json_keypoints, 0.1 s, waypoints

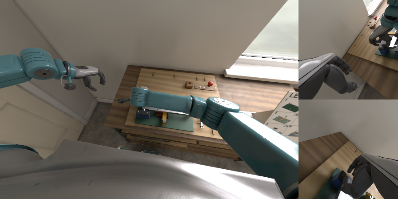R 436 101 78, 0 1 -100, 100 1 0, 6, tips 18 32 107, 18 61 108, 7 43 74. L 411 319 200, 0 0 -100, -94 34 0, 33, tips 15 -23 124, 23 -70 126, 7 -71 126. Base. Camera 130 10 587, 53 9 -84, 17 -99 0
{"right": {"points": [436.5, 99.8, 197.9, 423.7, 100.4, 77.9, 449.2, 100.7, 77.9], "thumb": [17.5, 31.7, 106.7], "index": [18.4, 61.4, 107.7], "middle": [6.6, 43.2, 73.9]}, "left": {"points": [410.6, 319.1, 319.9, 385.9, 328.3, 199.8, 436.0, 310.2, 199.9], "thumb": [15.1, -22.6, 124.4], "index": [23.5, -70.4, 125.7], "middle": [6.7, -71.3, 125.7]}, "base": [0.0, 0.0, 0.000]}

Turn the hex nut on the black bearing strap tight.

{"right": {"points": [429.7, 118.9, 197.9, 416.5, 119.5, 77.9, 441.8, 119.8, 77.8], "thumb": [18.1, 31.8, 106.4], "index": [18.3, 61.9, 107.9], "middle": [6.6, 44.0, 73.4]}, "left": {"points": [410.5, 320.0, 319.9, 385.9, 329.1, 199.8, 435.9, 311.0, 200.0], "thumb": [15.0, -22.3, 124.4], "index": [24.4, -70.5, 125.7], "middle": [6.6, -71.5, 125.7]}, "base": [0.1, 0.3, 0.001]}
